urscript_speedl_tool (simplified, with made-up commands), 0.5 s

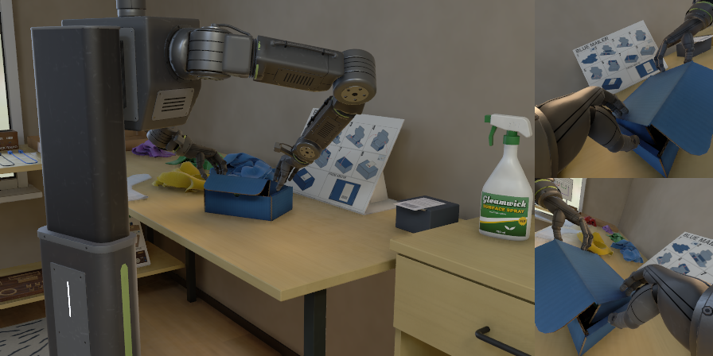R 29 378 1681, -39 90 19, -6 -23 97, 42, tips 13 13 105, 18 66 105, 4 67 106, -11 67 102, -23 68 92. L -155 378 1769, 38 90 -19, -81 23 -55, 42, tips 13 -12 104, 18 -64 106, 3 -69 106, -11 -67 102, -23 -68 92. Base. Camera 478, 0 21 98, 100 0 0

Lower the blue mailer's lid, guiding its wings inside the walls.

right: speedl(in_tool([-0.001, -0.002, 0.005, 0.05, 0.00, 0.05]), a=5)
right: rq_move(131)
right: set_thumb([0.000, 0.000, 0.000])
right: set_index([0.000, 0.000, 0.000])
right: set_middle([0.001, -0.003, -0.003])
right: set_ring([0.000, 0.000, 0.000])
right: set_little([0.000, 0.000, 0.000])
left: speedl(in_tool([-0.001, 0.002, 0.006, -0.06, 0.01, -0.02]), a=5)
left: rq_move(130)
left: set_thumb([0.000, 0.000, 0.000])
left: set_index([0.000, -0.003, 0.000])
left: set_middle([0.000, 0.005, -0.001])
left: set_ring([0.000, 0.000, 0.000])
left: set_little([0.000, 0.000, 0.000])
set_base([0.000, 0.000, 0.000])
